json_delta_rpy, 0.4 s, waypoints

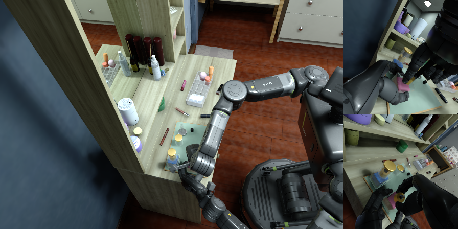R 550 22 88, 0 0 -100, 22 -98 0, 19, tips 11 30 124, 24 63 125, 7 66 125, -9 41 58, -21 40 53. L 549 27 55, -14 -93 -34, -99 15 0, 47, tips 15 -16 124, 24 -77 126, 6 -78 125, -10 -43 56, -22 -41 51. Base. Camera 534 505 1154, 8 -56 -82, -100 -2 -9

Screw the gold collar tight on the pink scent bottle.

{"right": {"position": {"x": -0.7, "y": 0.1, "z": 0.8}, "rotation": {"roll": -0.1, "pitch": -0.2, "yaw": -11.2}, "grip": 0.05, "thumb": {"thumb_x": 8.0, "thumb_y": 23.0, "thumb_z": -8.1}, "index": {"index_x": -2.0, "index_y": -10.0, "index_z": -3.0}, "middle": {"middle_x": -1.0, "middle_y": -12.9, "middle_z": -5.0}, "ring": {"ring_x": -0.5, "ring_y": 0.8, "ring_z": -1.1}, "little": {"little_x": -0.1, "little_y": 1.1, "little_z": -1.3}}, "left": {"position": {"x": 0.3, "y": 0.4, "z": -0.2}, "rotation": {"roll": 0.1, "pitch": 0.1, "yaw": 0.1}, "grip": 0.33, "thumb": {"thumb_x": 1.1, "thumb_y": -17.8, "thumb_z": -2.9}, "index": {"index_x": -0.2, "index_y": 8.9, "index_z": -1.6}, "middle": {"middle_x": -0.7, "middle_y": 8.2, "middle_z": -1.8}, "ring": {"ring_x": -0.1, "ring_y": -0.1, "ring_z": -0.1}, "little": {"little_x": 0.3, "little_y": 0.0, "little_z": -0.1}}, "base": {"forward": 0.0, "left": -0.1, "turn_left": 0.0}}
